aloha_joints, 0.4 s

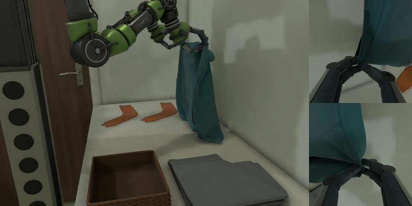R joints -21 2 121 -9 -100 17, 590 -92 422, 90 0 -44, 44 0 90, 0, tips 0 -6 141, 12 9 146, -12 8 145. L joints -8 0 124 -4 -100 7, 592 172 424, 90 0 -43, -43 0 -90, 0, tips 0 2 141, 12 -7 145, -12 -2 143. Torso joints 839. Base. Camera 104 -965 469, 28 92 -28, 95 -30 -3
[-0.146, -0.003, 2.164, -0.064, -1.739, 0.123, 0.00, 0.000, 0.002, 0.141, 0.012, -0.007, 0.145, -0.012, -0.002, 0.143, -0.366, 0.043, 2.108, -0.153, -1.751, 0.305, 0.00, 0.000, -0.006, 0.141, 0.012, 0.009, 0.146, -0.012, 0.008, 0.145, 0.839, 0.000, 0.000, 0.000]

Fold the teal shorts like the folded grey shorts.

[-0.160, -0.112, 2.211, -0.058, -1.737, 0.141, 0.00, 0.000, -0.012, 0.133, 0.012, 0.009, 0.137, -0.012, 0.009, 0.138, -0.401, -0.059, 2.151, -0.142, -1.751, 0.352, 0.00, 0.000, 0.008, 0.134, 0.012, -0.007, 0.138, -0.012, -0.006, 0.138, 0.839, 0.000, 0.000, 0.000]
